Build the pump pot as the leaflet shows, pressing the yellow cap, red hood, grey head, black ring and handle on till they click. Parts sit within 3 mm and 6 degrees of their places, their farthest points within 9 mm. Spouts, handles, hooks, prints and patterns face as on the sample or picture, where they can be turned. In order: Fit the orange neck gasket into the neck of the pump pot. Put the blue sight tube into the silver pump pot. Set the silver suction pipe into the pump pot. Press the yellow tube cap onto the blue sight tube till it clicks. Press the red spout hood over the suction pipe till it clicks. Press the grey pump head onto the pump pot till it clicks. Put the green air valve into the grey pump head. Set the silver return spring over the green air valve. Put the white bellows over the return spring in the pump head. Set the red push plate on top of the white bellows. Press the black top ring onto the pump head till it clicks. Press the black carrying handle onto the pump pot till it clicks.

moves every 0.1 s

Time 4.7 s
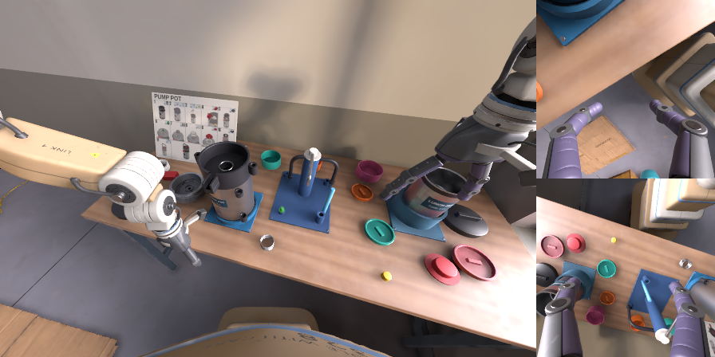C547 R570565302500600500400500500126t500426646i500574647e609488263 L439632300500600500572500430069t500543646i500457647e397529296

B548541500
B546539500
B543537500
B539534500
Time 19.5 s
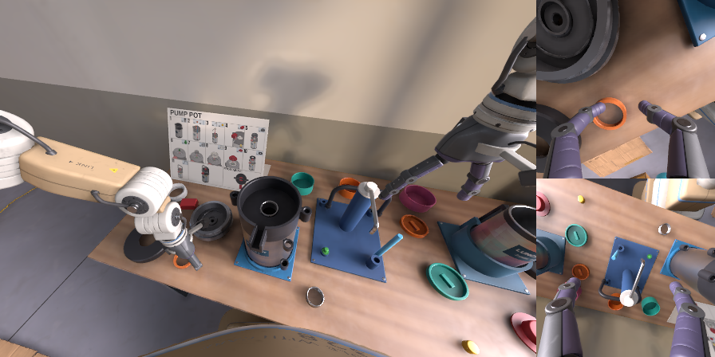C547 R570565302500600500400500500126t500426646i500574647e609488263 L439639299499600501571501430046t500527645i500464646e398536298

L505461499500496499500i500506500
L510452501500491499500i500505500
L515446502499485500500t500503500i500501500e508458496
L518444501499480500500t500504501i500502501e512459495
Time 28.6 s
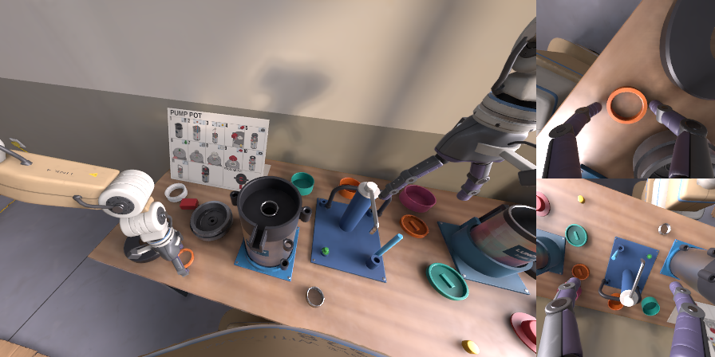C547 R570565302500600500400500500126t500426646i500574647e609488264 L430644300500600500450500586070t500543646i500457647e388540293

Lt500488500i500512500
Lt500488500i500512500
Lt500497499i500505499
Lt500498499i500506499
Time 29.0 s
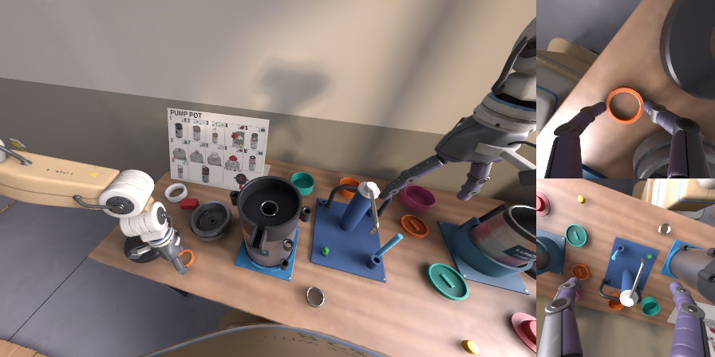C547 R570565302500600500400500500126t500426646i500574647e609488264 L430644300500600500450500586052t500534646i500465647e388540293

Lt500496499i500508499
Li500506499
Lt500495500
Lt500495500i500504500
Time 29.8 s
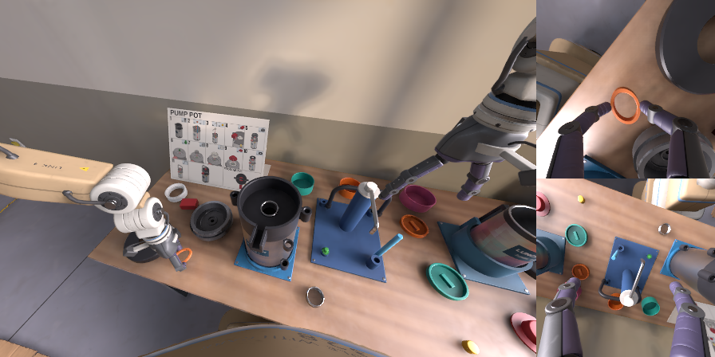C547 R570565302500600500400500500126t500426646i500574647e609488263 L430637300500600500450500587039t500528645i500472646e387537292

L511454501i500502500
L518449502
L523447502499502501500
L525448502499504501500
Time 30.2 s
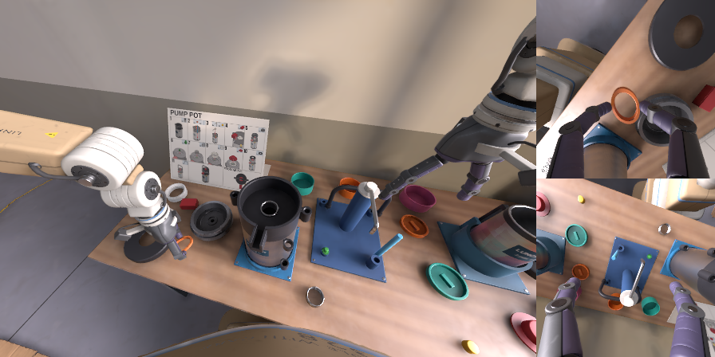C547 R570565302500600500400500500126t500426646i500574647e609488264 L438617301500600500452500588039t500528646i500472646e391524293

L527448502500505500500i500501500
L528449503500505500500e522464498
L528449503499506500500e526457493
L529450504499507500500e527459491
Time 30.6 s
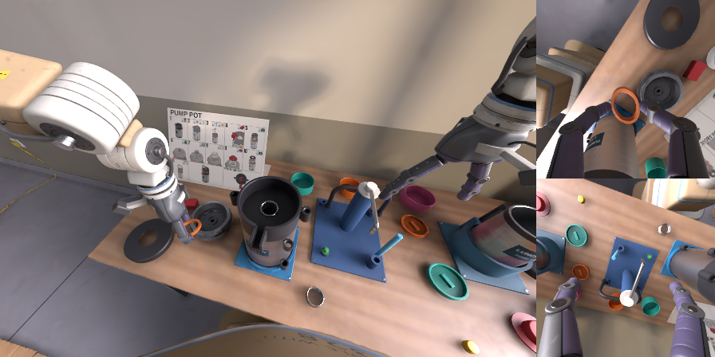C547 R570565302500600500400500500126t500426646i500574647e609488264 L449596303500600500459500591039t500528646i500472647e400508291

L531451504500508500500e527466491
L532454505500508500500i500501500e528473492
L534456507499510499500e533471489
L539461510499511499500e541472488
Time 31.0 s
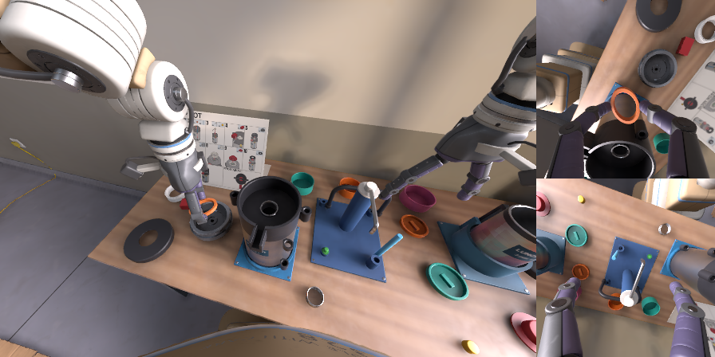C547 R570565302500600500400500500126t500426646i500574647e609488264 L463577306500600500472500596039t500528646i500472647e411494287

L545468512500512500500
L550481510501512500500
L554493508501512499500
L554505506500513499500
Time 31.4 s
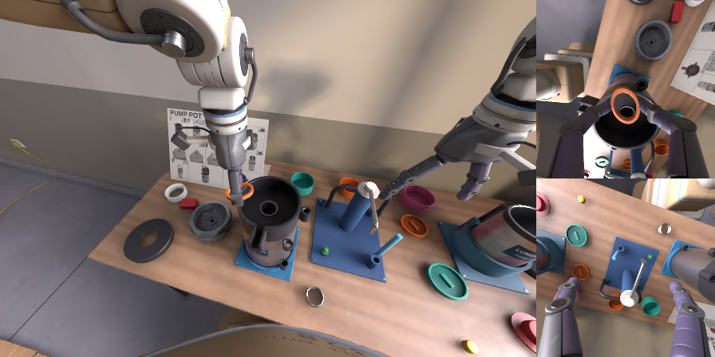C547 R570565302500600500400500500126t500426646i500574647e609488264 L484571310499600500489500599040t500528646i500472647e432489285

L550513504500512499500
L535524502501509499500
L518532500501505499500
L505531500
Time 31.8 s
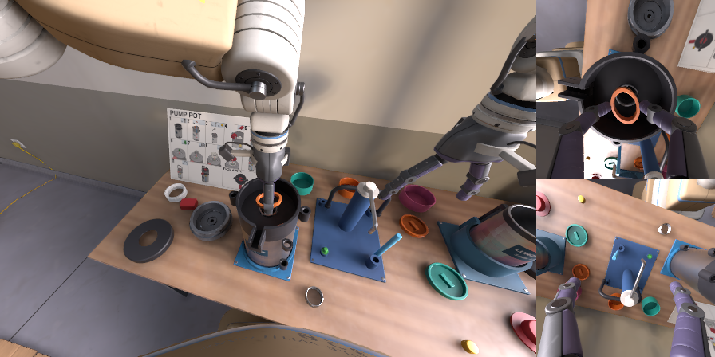C547 R570565302500600500400500500126t500426646i500574647e608488264 L497582311499600499500501600040t500528646i500472647e448496286

L500521500
L498510499
hold
hold
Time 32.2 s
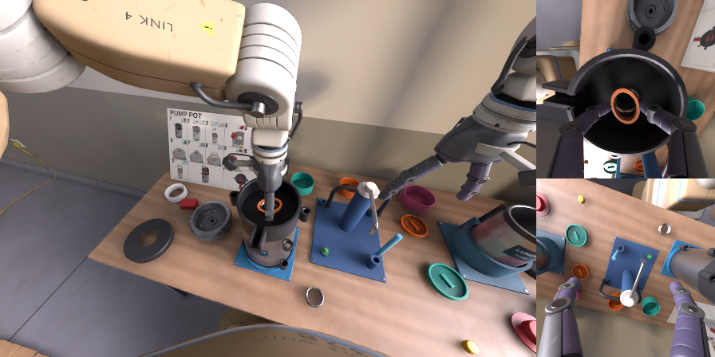C547 R570565302500600500400500500126t500426646i500574647e609488264 L497586311500600500500500600040t500528646i500472647e448499289

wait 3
L498499499
L497499499
hold
hold
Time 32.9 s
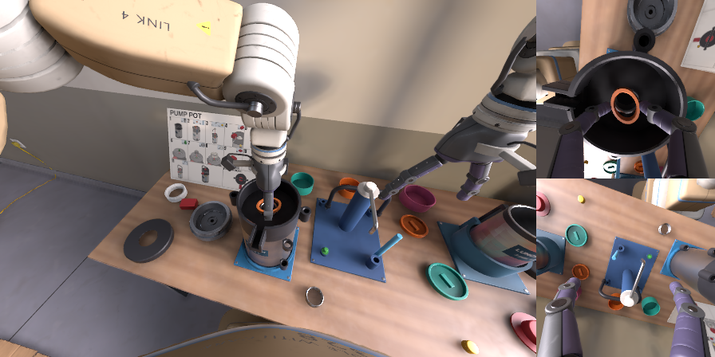C547 R570565302500600500400500500126t500426646i500574647e609488264 L497586312500600500500500600040t500528646i500472647e448499289

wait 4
L498500498
L498502499
L497503499
L498504499
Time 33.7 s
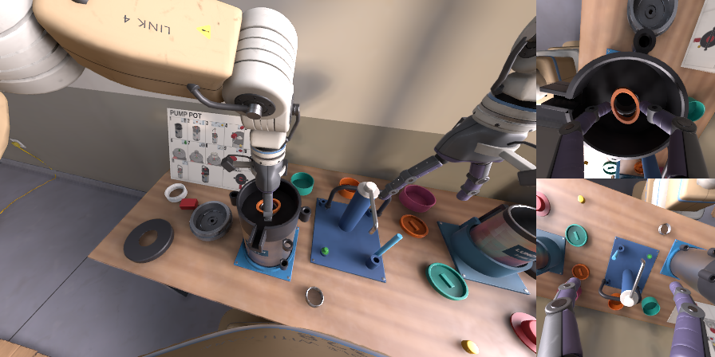C547 R570565302500600500400500500126t500426646i500574647e609488264 L496587312500600500500500600040t500528646i500472647e447500289

L498504498
hold
hold
hold
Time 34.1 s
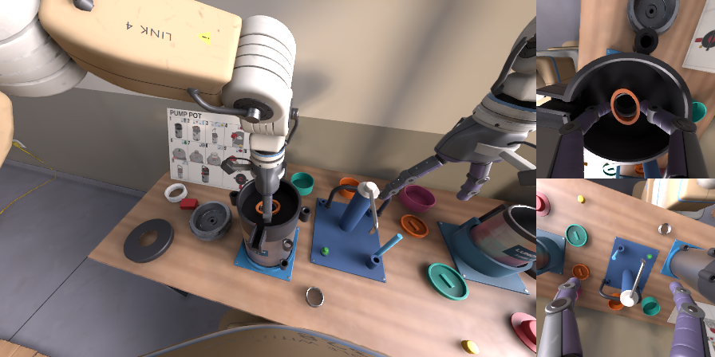C547 R570565302500600500400500500126t500426646i500574647e609488264 L496588311500600500500500600040t500528646i500472647e447500290

Lt500499500i500501500
L499499499t500499500i500501500
Lt500502500i500498500
Lt500505500i500495500
Lt500512500i500489500
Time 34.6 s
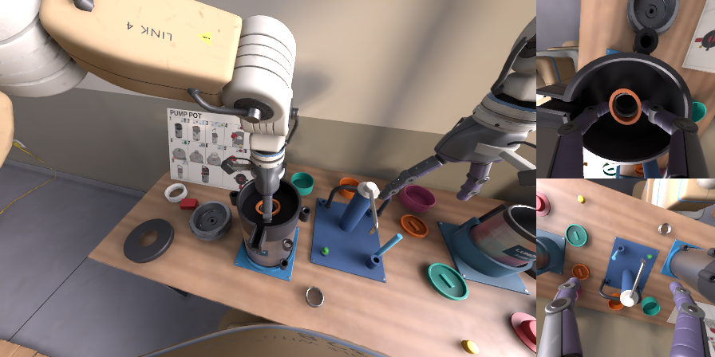C547 R570565302500600500400500500126t500426646i500574647e609488264 L496588312500600500500500600046t500531646i500469647e447500290

Lt500512500i500489500
hold
hold
hold
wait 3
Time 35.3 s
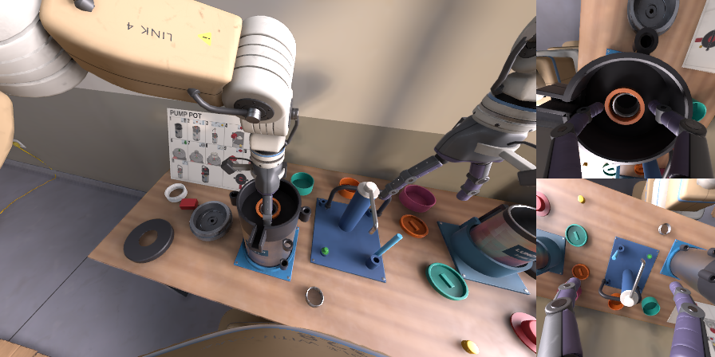C547 R570565302500600500400500500126t500426646i500574647e609488264 L496588312500600500500500600066t500542646i500459647e447500290

L499495499
L501489499
L501488499
L500493498
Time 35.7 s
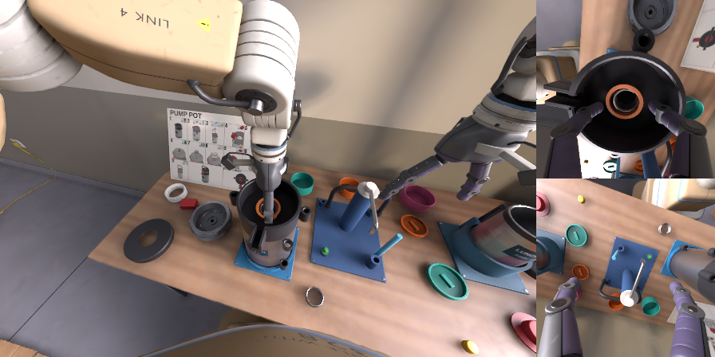C547 R570565302500600500400500500126t500426646i500574647e609488264 L497585312500600500500500600066t500542646i500459647e448499289

hold
hold
hold
L499499499t500488500i500512500
hold
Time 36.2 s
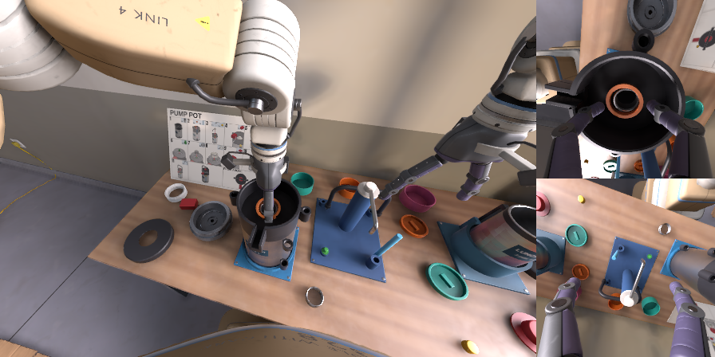C547 R570565302500600500400500500126t500426646i500574647e609488264 L497585312500600500500500600055t500536646i500464647e448499289

Lt500488500i500512500
Lt500496500i500504500
Lt500491498i500513497
Lt500495500i500505500
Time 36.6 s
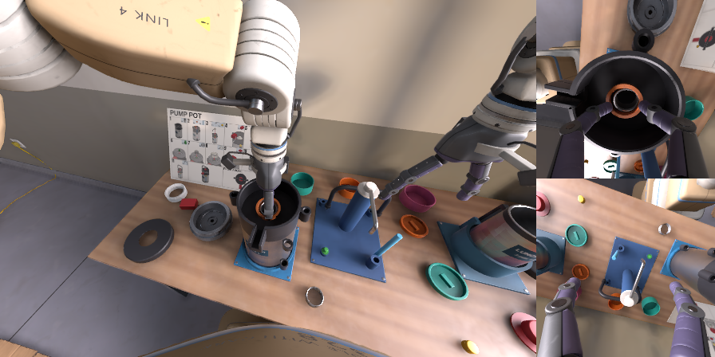C547 R570565302500600500400500500126t500426646i500574647e609488264 L497585312500600500500500600032t500525645i500476646e448499289

Lt500498500i500503500
Lt500488496i500518494
Lt500499500i500501500
Lt500492498i500511497
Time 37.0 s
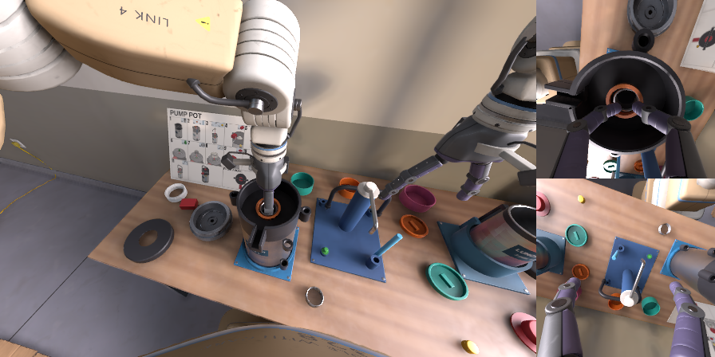C547 R570565302500600500400500500126t500426646i500574647e609488264 L497585312500600500500500600018t500519644i500485644e448499289

Lt500506502i500491503
L499500499
hold
Lt500502501
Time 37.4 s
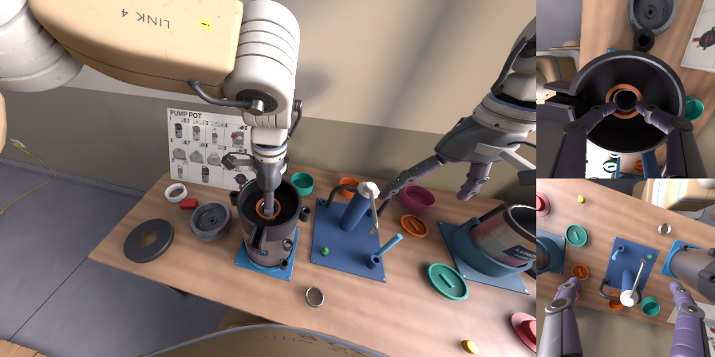C547 R570565302500600500400500500126t500426646i500574647e609488264 L497585312500600500500500600028t500523646i500478646e448499289

hold
hold
L498501499t500503500i500497500
L498503499
L499505498t500503500
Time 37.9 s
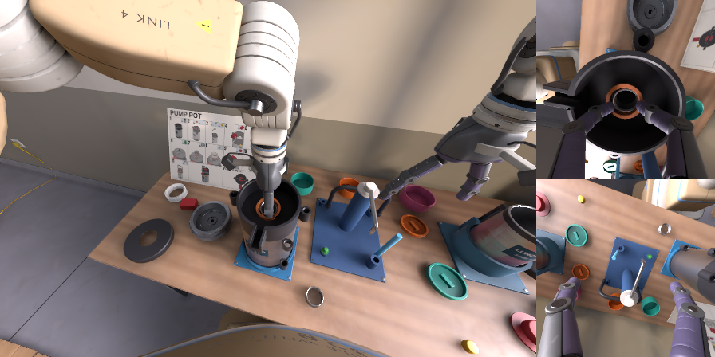C547 R570565302500600500400500500126t500426646i500574647e609488264 L497586312500600500500500600031t500524645i500476646e448499289

L499507499499500500500t500503501
L498509499497500500500t500504501
L498511498t500504502
L498511498t500505503
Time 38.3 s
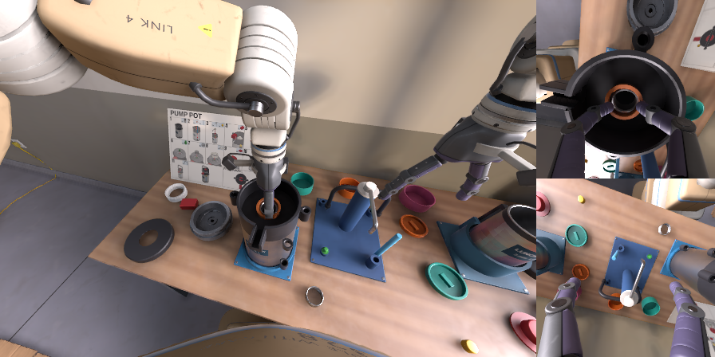C547 R570565302500600500400500500126t500426646i500574647e609488264 L497587313501600500500500600032t500523644i500475646e448500290

L498511497
L498510497500501501500t500507504
L499507496502501501500t500507503
hold
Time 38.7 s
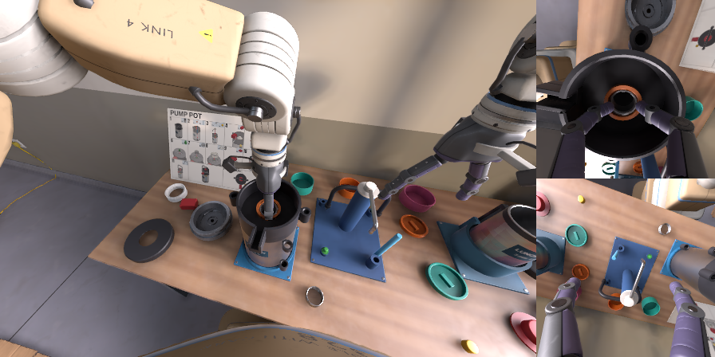C547 R570565302500600500400500500126t500426646i500574647e609488264 L497588312500600502500498600031t500523645i500475646e448500290

L498506497499500500500t500508503
L498506498497500500500t500508503
L499505499496500500500i500498501
L499503499t500508503
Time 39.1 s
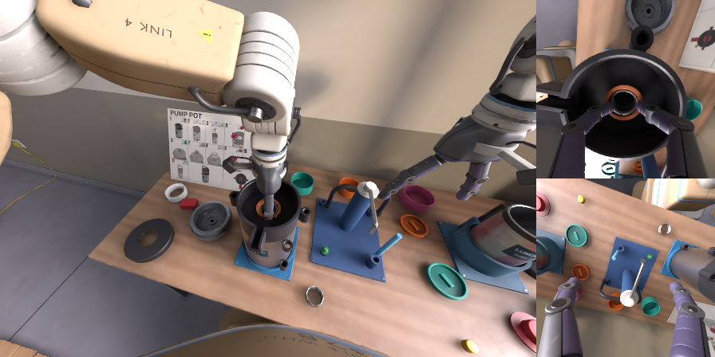C547 R570565303500600500400500500126t500426646i500574647e608488264 L497587312500600502500498600032t500524645i500475646e448500290

L498500498t500509503
L498497498
L498495499
Lt500498499
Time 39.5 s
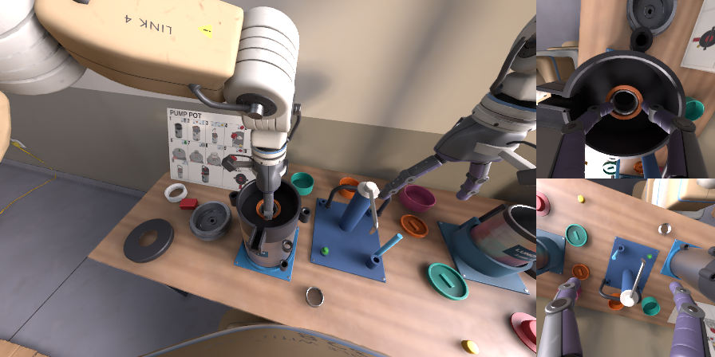C547 R570565302500600500400500500126t500426646i500574647e608488264 L497586312500600500500500600041t500532648i500475647e448500289

L499497498t500494498
Lt500494498
Li500501500
R499499499500499500500t500505500i500494500 L499497499
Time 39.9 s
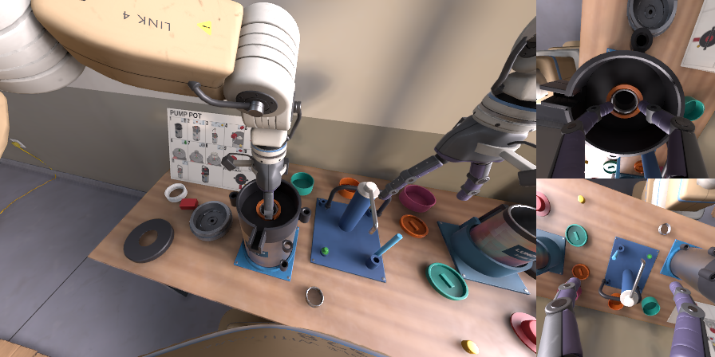C547 R570565302500600500400500500126t500426646i500574647e609488264 L497586312500600500500500600035t500526646i500475647e448499289

R499500499501493500500t500512500i500488500 L499489499
R500501499501486500500t500512500i500489500 L497478498
R501502499502479500500t500510499i500490499 L487471497
R503504499503473500500t500507500i500489500 L475469497
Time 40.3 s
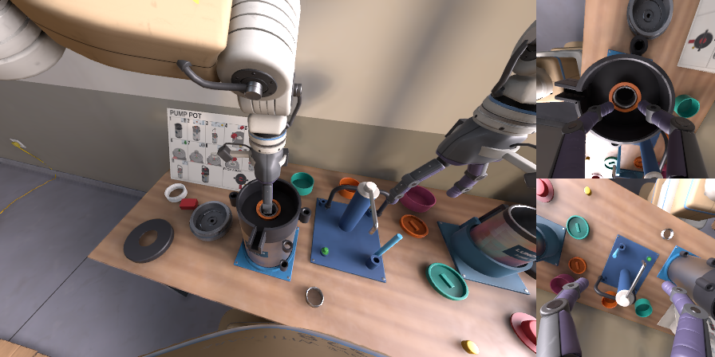C547 R570566302500600501402500482105t500439646i500561647e609489263 L495579311500600500500500600034t500526646i500475647e446495287

R504508500503468501500t500505500i500489500 L461475496
R505510501503467501500t500505500i500488500e510508498 L452483495
R507513502503466501500t500506500i500489500e511510498 L446490495
R508515502503465502500t500507500i500489500e512512498 L444493496
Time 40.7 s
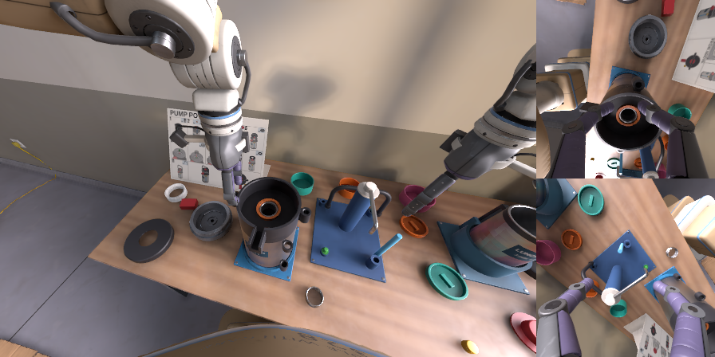C547 R573571303496600505420500439084t500446646i500547647e614492262 L477571310501600500500500600034t500526646i500475647e427489285

R509518503502466502500t500508500i500490500 L445496496
R510520503502465502500t500508500i500495500 L444496495
R509524498502465502500t500508500i500496500 L445496494e456498485
R508526492502466503500t500508500e517526502 L446494493e459498481
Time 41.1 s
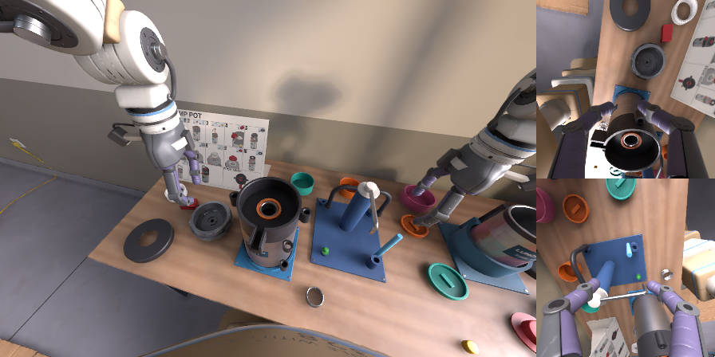C547 R577580304491599504459499409066t500456646i500539647e620499262 L455569308501600500500500600034t500526646i500475647e407488280

R507528488501469503500t500498500 L445493492e461496475
R505526487501474502500t500506499i500486497 L447492491e465495472
R503523490501481501500t500504500i500499500 L452492491e470498474
R501517495501488501500t500511499i500488498 L458492492e475501480
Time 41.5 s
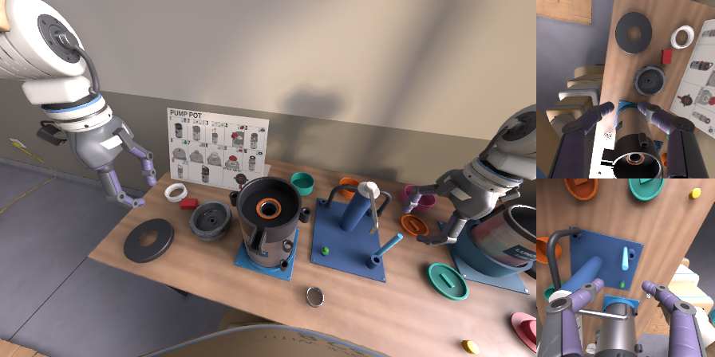C547 R580591300486599501495500400052t500462646i500531646e626508262 L434567305501600500500500600034t500526646i500475647e391487269

R500509498500495500500t500501500i500506501e502509505 L469494494e484502487
Rt500499500 L479496496
L490498497
R500499499
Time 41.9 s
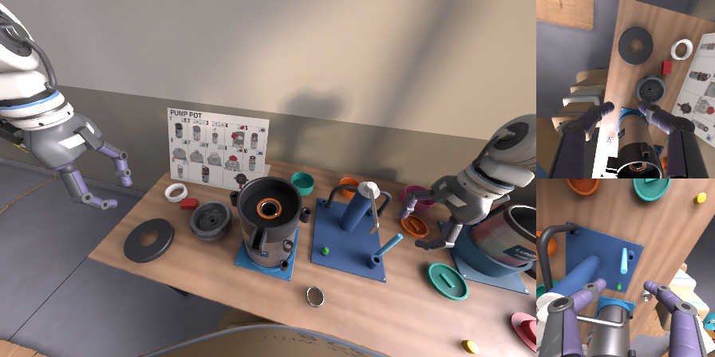C547 R580594300486599500500500400055t500463646i500535646e626510263 L424565304500600500500500600034t500526646i500475647e386488264

hold
L500499499
hold
hold
L500499499
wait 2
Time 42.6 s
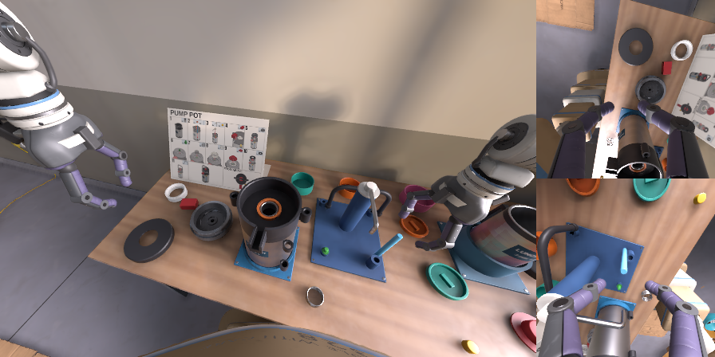C547 R580594300486599500500500400056t500463646i500536646e626510263 L424565304500600500500500600034t500526646i500475647e386488265

hold
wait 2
R499506500t500505500i500495500
R499514501
R500520501t500505500i500495500e502515509
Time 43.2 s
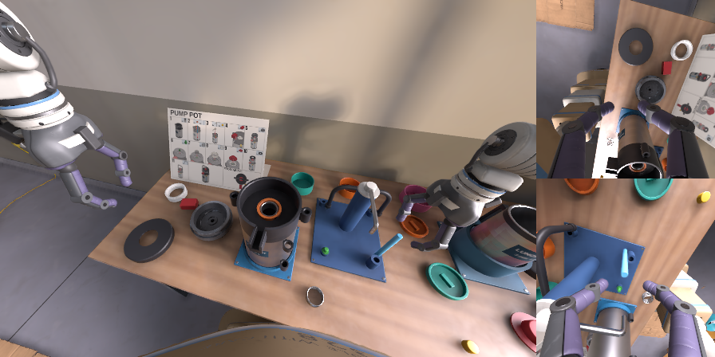C547 R580598301486599500500500400049t500467646i500533647e626511264 L424565304500600500500500600034t500526646i500475647e386488265

R500521500t500505500i500495500e502516508
R500518499t500505500i500495500e502514506
R499511499t500505500i500495500e502510504
R499505499t500505500i500495500
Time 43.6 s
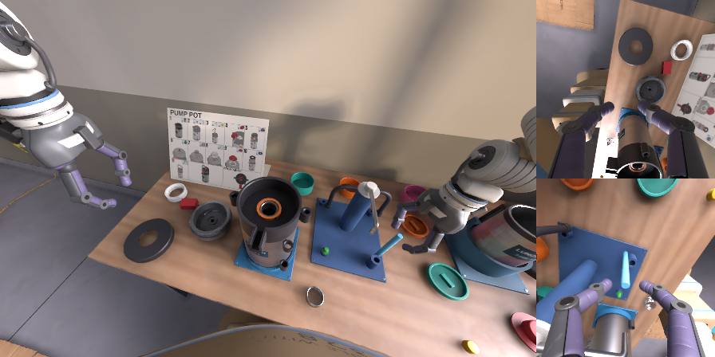C547 R580605301486599500500500400038t500473646i500527647e627517267 L424565304500600500500500600034t500526646i500475647e386488265

Rt500505500i500495500
Rt500505500i500495500
R500498499t500505500i500495500
Rt500505500i500495500
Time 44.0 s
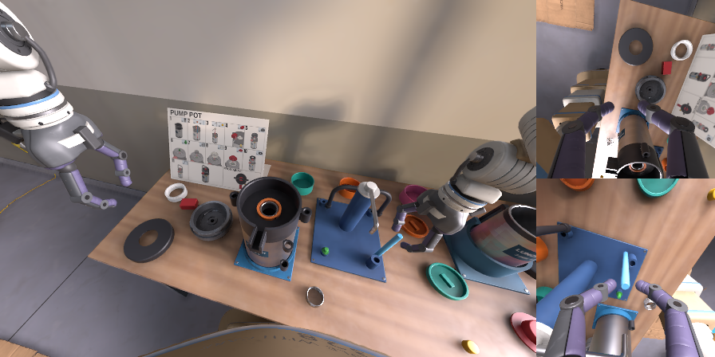C547 R580605301486599500500500400026t500479646i500522647e627518267 L424565304500600500500500600034t500526646i500475647e386488265

Rt500505500i500495500
Rt500505500i500495500
Rt500505500i500495500
Rt500505500i500495500
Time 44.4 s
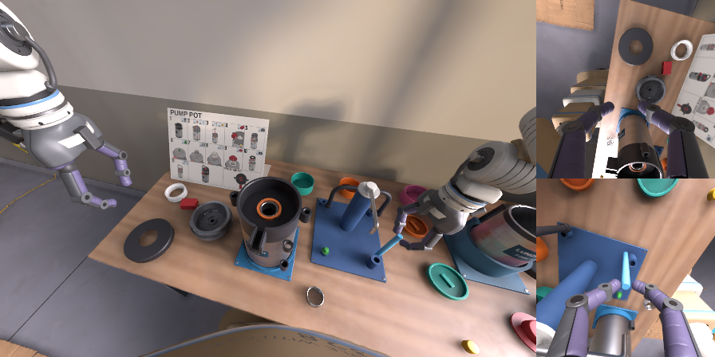C547 R580605301486599500500500400014t500485646i500516647e627518267 L424565304500600500500500600034t500526646i500475647e386488265

Rt500505500i500495500
Rt500501500i500498500
Rt500504498i500493497
Rt500508496i500486494
Rt500513494i500481491
